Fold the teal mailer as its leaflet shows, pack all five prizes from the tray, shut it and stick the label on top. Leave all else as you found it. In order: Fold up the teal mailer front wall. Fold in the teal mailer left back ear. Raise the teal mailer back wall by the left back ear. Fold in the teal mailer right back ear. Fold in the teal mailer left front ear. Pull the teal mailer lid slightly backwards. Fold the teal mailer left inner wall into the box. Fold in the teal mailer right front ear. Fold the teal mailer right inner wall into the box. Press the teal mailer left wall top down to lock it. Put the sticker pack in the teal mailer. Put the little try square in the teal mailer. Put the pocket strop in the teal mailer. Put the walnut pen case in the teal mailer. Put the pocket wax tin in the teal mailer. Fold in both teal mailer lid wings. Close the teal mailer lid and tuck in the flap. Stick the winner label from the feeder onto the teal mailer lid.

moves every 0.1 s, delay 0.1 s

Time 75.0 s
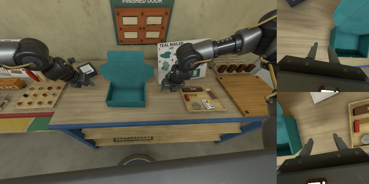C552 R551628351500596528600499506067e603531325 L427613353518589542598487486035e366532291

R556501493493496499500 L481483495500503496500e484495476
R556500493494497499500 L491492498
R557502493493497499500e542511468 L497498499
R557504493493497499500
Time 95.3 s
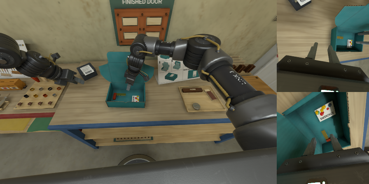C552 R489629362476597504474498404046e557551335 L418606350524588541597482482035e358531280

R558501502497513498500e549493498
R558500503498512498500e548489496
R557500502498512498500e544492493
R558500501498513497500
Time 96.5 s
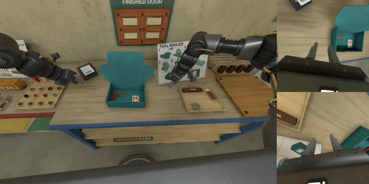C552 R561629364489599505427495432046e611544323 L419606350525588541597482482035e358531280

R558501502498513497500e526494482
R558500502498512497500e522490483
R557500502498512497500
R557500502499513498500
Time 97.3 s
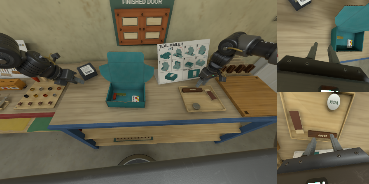C552 R609631365496600502407497463046e629543310 L418606350524588541597482482035e357531280

R549518501499511498500e504508497
R546519501499510497500
R541518501499509498500
R527513501500506498500
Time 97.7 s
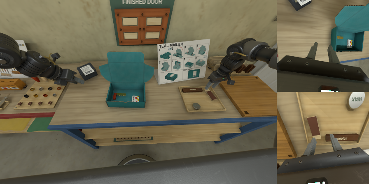C552 R629639366499600500403499478046e631546308 L419606350524588541597482482035e358531280

R513506501500503499500
R504501500
hold
hold
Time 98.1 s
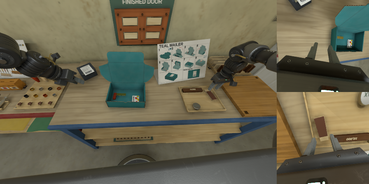C552 R635641366500600500402500482046e630549309 L419606350524588541597482482035e358531280

hold
R500512495
R501522490
R502525491
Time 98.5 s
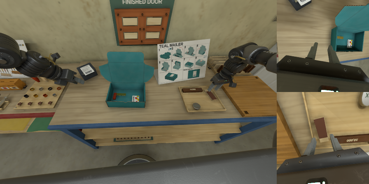C552 R635646364500600500402500482046e632552308 L419606350524588541597482482035e358531280

R501521496
R500516499
R499511500
R499507500
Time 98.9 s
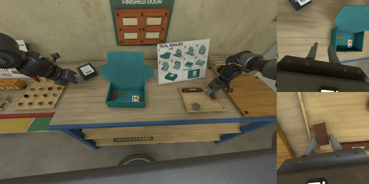C552 R635652363500600500402500482046e631555308 L418606350524588541597482482035e358531280

R500504500
hold
hold
R500500500500501500479
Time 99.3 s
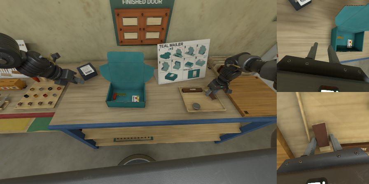C552 R635654363500600500402500482046e631556308 L418606350524588541597482482035e358531280

hold
hold
hold
R500498500
R500494500
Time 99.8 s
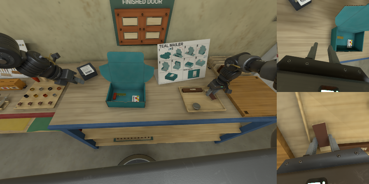C552 R635654363500600500401500483037e631556308 L419606350524588541597482482035e358531280

R500488500
R500480499
R500475500
R500482500
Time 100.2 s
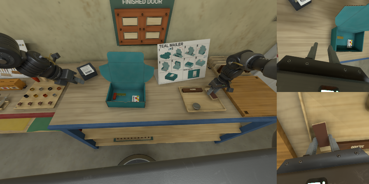C552 R635649363500600500401500483037e632554307 L418606350524588541597482482035e358531280

hold
hold
R500500500
hold
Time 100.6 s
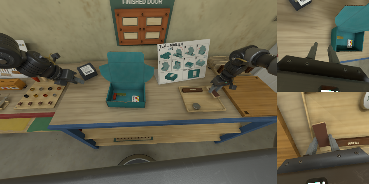C552 R635645363500600500402500483037e633552307 L419606350524588541597482482035e358531280

R489494499500497500500
R469485498500492500500
R453479497500489500500
R448476496500487500500e496484503
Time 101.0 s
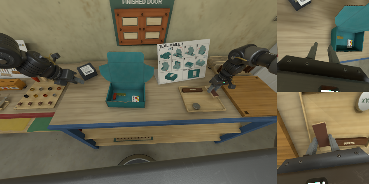C552 R627641362500600500403500476037e633549306 L418606350524588541597482482035e357531280

R447477495500487500500e493484506
R447478495499487500500e488481510
R447482496499487500500e483482514
R446487496499487500500e480486516
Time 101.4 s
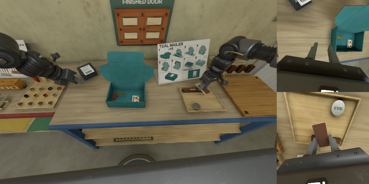C552 R608633361500600500408501460037e630543309 L419606350524588541597482482035e358531280

R445492496499487501500e478490517
R444496496500486501500e474494519
R444499496500486500500e472498520
R444500495500486500500e470500520
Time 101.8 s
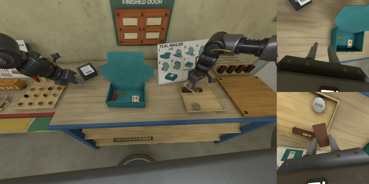C552 R585629359500600500418500443037e621539316 L419606350524588541597482482035e358531280

R443500495500486501500e466498520
R444500496500486501500e464497519
R444499496500486500500
R444500495500487500500
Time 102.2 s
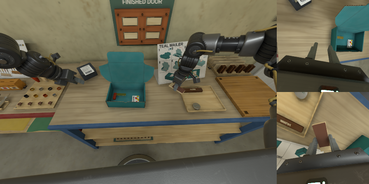C552 R559629358500600500433500426037e602538326 L419606350524588541597482482035e358531280

R444500495500487500500
R443500496499486501500
R444500496500486501500e453497511
R444500496500486500500
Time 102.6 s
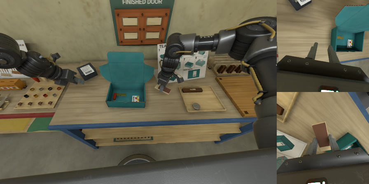C552 R538629356500600499446500416037e588538331 L419606350524588541597482482035e358531280

R444499496500486500500
R444499495500487500500
R444499496501487501500
R444500496501486501500
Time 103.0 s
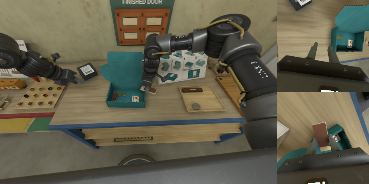C552 R514629355500600499464499407037e567538334 L419606350524588541597482482035e358531280

R445500495500486500500e446500494
R445500495500486500500e443499490
R445501496500487500500e443501486
R447505496501487500500
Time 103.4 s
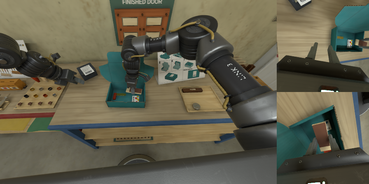C552 R491629353500600499484499401037e544538332 L419606350524588541597482482035e358531280

R459505497501490501500
R480503498
R496500500500499501500
hold
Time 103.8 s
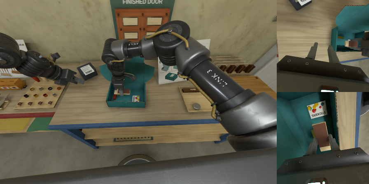C552 R475631352500600500497500400037e527540327 L419606350525588541597482482035e358531280

hold
R500519500500500500504
R500538499
R501548499
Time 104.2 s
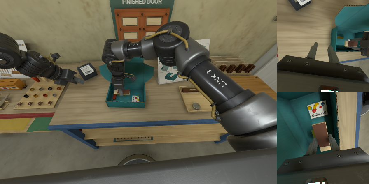C552 R475633352500600500497500400037e527542327 L418606350524588541597482482035e358531280

R501544501
R501533500
R500522499
R500512499
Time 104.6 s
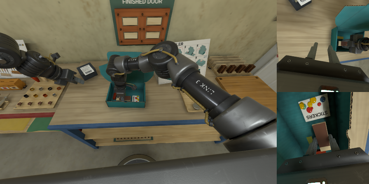C552 R475651352500600499497499400037e524555326 L418606350524588541597482482035e358531280

R500505500501500500510
R500502500500500500507
hold
hold
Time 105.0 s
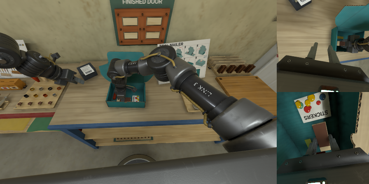C552 R475654352500600500497500400037e524558326 L419606350524588541597482482035e358531280

hold
hold
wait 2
R501479500
R501459501e507467504
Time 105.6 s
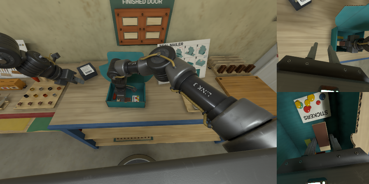C552 R475654352500600499497499400044e524556326 L419606350524588541597482482035e358531280

R502448501
R506451500
R521462503
R539476507
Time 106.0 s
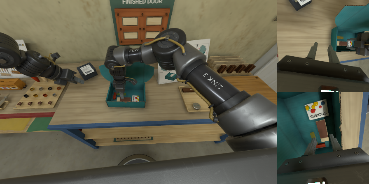C552 R476636352500600500497500400044e528543328 L419605350525588541597482482035e358531280

R551488509500499500500
R555494509
R555498508e549490508
R554499508
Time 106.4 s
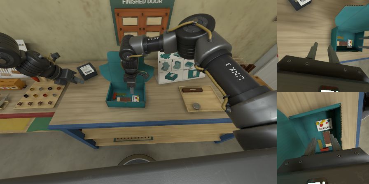C552 R494629355500600500498500400044e547537332 L418606350524588541597482482035e358531280

R554500508499499499500
R555500508
R555500509
R555500509
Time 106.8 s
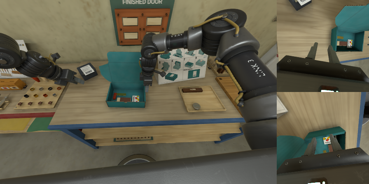C552 R517629358500600500499500400044e568535334 L419606350525588541597482482035e358531280

R554500508500499500500e544495493
R553500508e542494491
R553500508
R554500508
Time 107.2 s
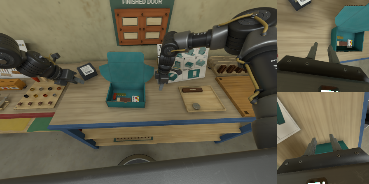C552 R540629362500600500500500400044e586533331 L419606350524588541597482482035e358531280

R554500508500499500500
R555500508
R553501508
R553503509
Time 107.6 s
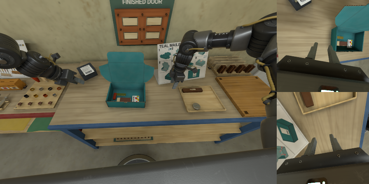C552 R562629365500600500501500400044e602534326 L418606350524588541597482482035e358531280

R552508509500499499500
R550512508
R548517507
R546519507e518520492
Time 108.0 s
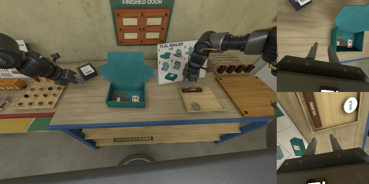C552 R584632369500600499502499400044e612536321 L419606350524588541597482482035e358531280

R543519507e516523493
R539517506e511517495
R526512504501499500500
R512505502
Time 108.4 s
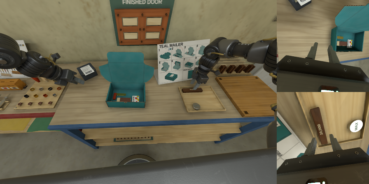C552 R602640371500600499502499400044e618544318 L418606350524588541597482482035e358531280

R504501500
hold
hold
hold
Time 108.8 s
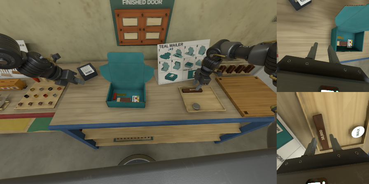C552 R605642372500600500503500400044e619545318 L419607350524588541597482482035e358531280

R498510501
R496519501500499500500
R496522501
R498519501
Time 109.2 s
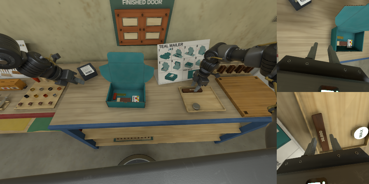C552 R605647372500600500504500400044e618548319 L419606350524588541597482482035e358531280

R500516500
R500512499
R500507499
R500503500
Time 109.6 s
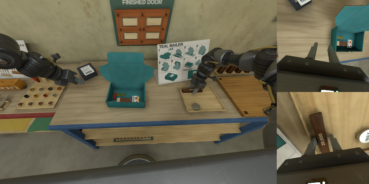C552 R604653372500600500504500400044e617552320 L418606350524588541597482482035e358531280

hold
R500501500
R500500500500500500476
hold
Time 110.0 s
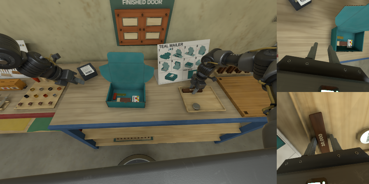C552 R604654372500600500504500400044e617553320 L419606350524588541597482482035e358531280

hold
hold
hold
hold
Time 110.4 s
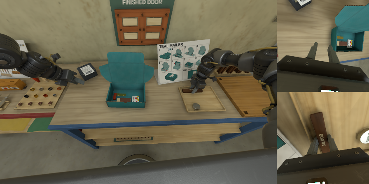C552 R604654372500600500504500400031e616553320 L419606350524588541597482482035e358531280

hold
R500494500
R500488500
R500479500
R500475499
R500482499
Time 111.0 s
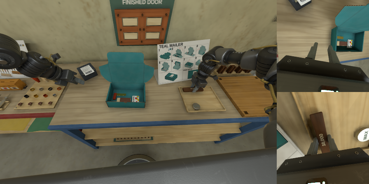C552 R604649372500600500504500400031e618550319 L418606350524588541597482482035e358531280

hold
R500500500
hold
hold
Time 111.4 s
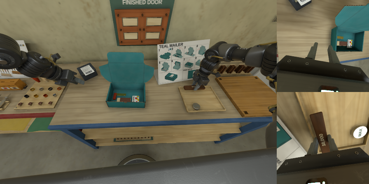C552 R604645372500600500504500400031e618548318 L419606350524588541597482482035e358531280

R479490496
R459481493500501500500
R449475492
R448476491
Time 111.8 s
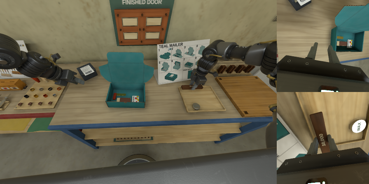C552 R596641371500600501503501400031e617546319 L418606350524588541597482482035e357531280

R448478491499501500500
R448481491
R447486490
R446491490e468489513
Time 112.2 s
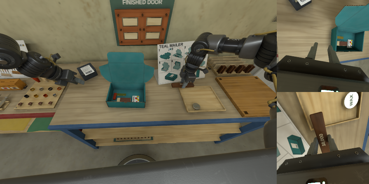C552 R575632367500600500502500400031e610541323 L419606350524588541597482482035e358531280

R445496490500501500500e464487513
R445498491e462492513
R444498491500501501500e461498513
R445500490
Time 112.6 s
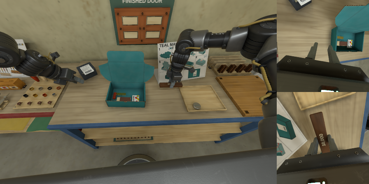C552 R552628363501600500501500400031e596535328 L419605350524588541597482482035e358531280

R445500490
R444500490500501500500
R444500490
R444500490500501500500
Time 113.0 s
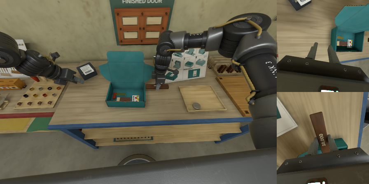C552 R529628360500600500500500400031e579537333 L418605350524588541597482482035e358531280

R444499490e451498501
R446499490500501501500e447491497
R445499491e446493494
R446500491
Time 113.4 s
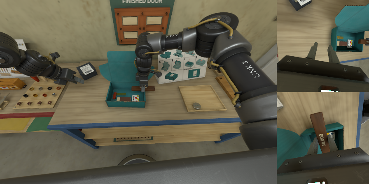C552 R506628356500600500498500400031e558536334 L419605350524588541597482482035e358531280

R448503491
R452506491500501500500
R470505494
hold
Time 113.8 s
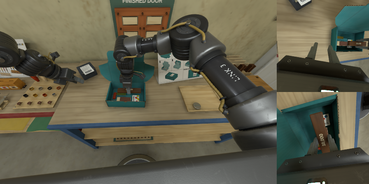C552 R484629352500600499498499400031e537538330 L419605350524588541597482482035e358530280

hold
hold
hold
R499515500500500500504
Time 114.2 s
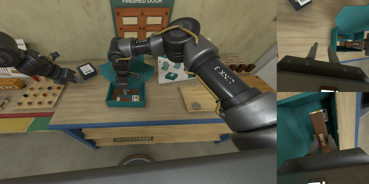C552 R481630352500600500497500400031e534539329 L418604350524588541597482482035e357530280

R499530500
R500539500
R501536501
R501530500
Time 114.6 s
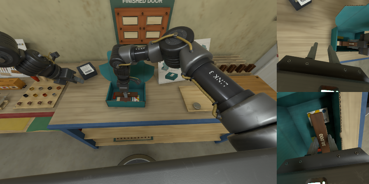C552 R481640352500600499497499400031e533546330 L419605350525588541597482482035e358530280

R500520499
R499511500
R500506500500500500510
R500502500500500500507
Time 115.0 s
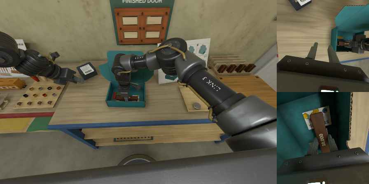C552 R481649352500600500497500400031e531553329 L419605350524588541597482482035e358530280

hold
hold
hold
hold
R501478500e503480502
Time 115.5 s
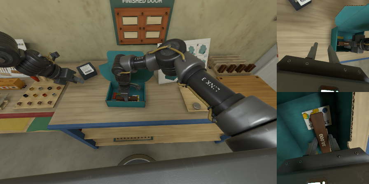C552 R481650352500600500497500400038e531554329 L419605350524588541597482482035e358530280

R502457500500499500529
R510449499501497499500
R520457496502493498500
R537470496503487497500
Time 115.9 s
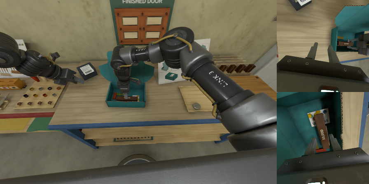C552 R483637351501600500499500400050e535543330 L419605350524588541597482482035e358531280

R550485494504482496500
R558495493505480495500e544480505
R559498493505479494500
R559499492505478494500
